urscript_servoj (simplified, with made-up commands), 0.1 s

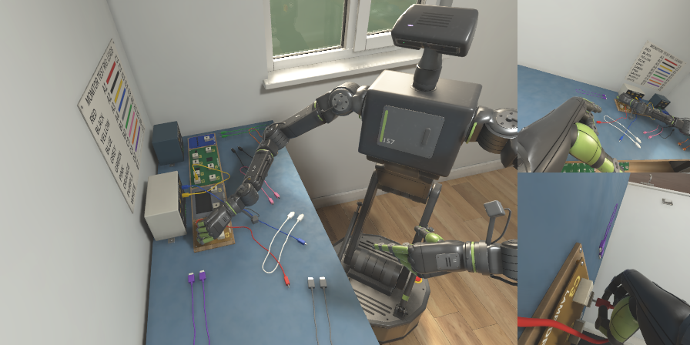R joints 13 53 -25 89 -17 -37 10, 560 -515 47, 42 -79 -44, 90 44 7, 1, tips 17 35 107, 18 57 109, 6 45 63, -10 43 56, -22 42 51. L joints 67 53 -60 100 126 -55 18, 448 82 288, -49 -71 -50, -82 57 0, 72, tips 15 12 123, 15 -106 124, 6 -43 75, -10 -40 66, -22 -39 60. Torso joints 426. Base. Camera 976 112 898, -60 -47 -65, -56 83 -9
right: servoj([0.2250, 0.9227, -0.4422, 1.5472, -0.3037, -0.6472, 0.1672])
right: rq_move(251)
right: set_thumb([0.017, 0.035, 0.107])
right: set_index([0.018, 0.057, 0.109])
right: set_middle([0.006, 0.045, 0.063])
right: set_ring([-0.010, 0.043, 0.056])
right: set_little([-0.022, 0.042, 0.051])
left: servoj([1.1660, 0.9243, -1.0472, 1.7373, 2.2064, -0.9546, 0.3121])
left: rq_move(64)
left: set_thumb([0.015, 0.012, 0.123])
left: set_index([0.015, -0.106, 0.124])
left: set_middle([0.006, -0.043, 0.075])
left: set_ring([-0.010, -0.040, 0.066])
left: set_little([-0.022, -0.039, 0.060])
set_torso([0.426])
set_base([0.000, 0.000, 0.0000])

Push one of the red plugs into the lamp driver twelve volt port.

right: servoj([0.1944, 0.8943, -0.4117, 1.5261, -0.3668, -0.6112, 0.2140])
right: rq_move(255)
right: set_thumb([0.021, 0.059, 0.091])
right: set_index([0.024, 0.034, 0.092])
right: set_middle([0.006, 0.044, 0.063])
right: set_little([-0.021, 0.042, 0.051])
left: servoj([1.1667, 0.9225, -1.0477, 1.7357, 2.2057, -0.9550, 0.3125])
left: set_ring([-0.010, -0.040, 0.067])
left: set_little([-0.021, -0.040, 0.060])
set_base([0.000, 0.000, -0.0001])
